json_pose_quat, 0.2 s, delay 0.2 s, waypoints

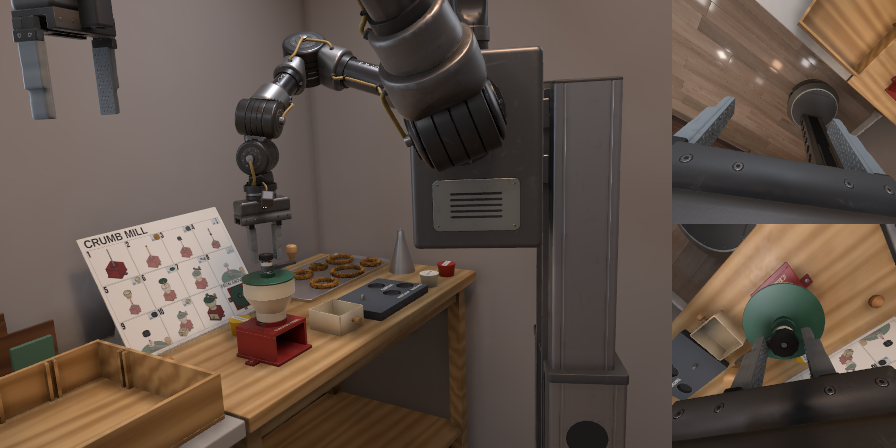R 476 -191 219, 0 0 -100, 77 64 0, 40. L 462 429 546, 0 0 -100, 0 -100 0, 110. Base. Camera 57 1052 539, 20 -96 -20, -98 -19 -6
{"right": {"position": [0.476, -0.191, 0.219], "rotation": [0.001, 0.424, 0.906, 0.000], "gripper": 0.040}, "left": {"position": [0.462, 0.429, 0.546], "rotation": [0.000, 1.000, 0.001, 0.000], "gripper": 0.110}, "base": [0.000, 0.000, 0.000]}

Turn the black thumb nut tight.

{"right": {"position": [0.476, -0.191, 0.220], "rotation": [0.001, 0.426, 0.904, 0.000], "gripper": 0.002}, "left": {"position": [0.463, 0.429, 0.546]}, "base": [0.000, 0.000, -0.001]}
